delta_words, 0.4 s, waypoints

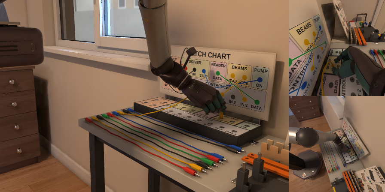R 248 259 863, 59 73 34, 52 -2 -85, 6, tips 16 32 124, 16 63 125, 7 44 65, -10 41 59, -22 41 53. Base. Camera 332, 0 25 97, 100 -1 0

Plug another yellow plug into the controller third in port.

R left 47 up 56 tipaway 1 ccw 11 tipright 3 close 1t499500501i500499500m499500506r500499505l501498504 B500500500
